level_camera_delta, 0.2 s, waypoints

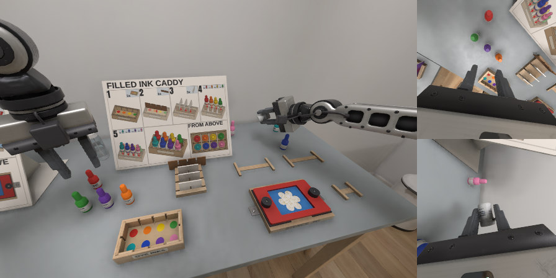R 212 269 526, -51 45 73, -40 -88 26, 32. L -261 223 217, 0 100 0, 80 0 60, 40. Base. Head -6 35. Camera 395, 0 58 81, 100 0 0

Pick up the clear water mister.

R501508515509500479468 L500500500 B500500500
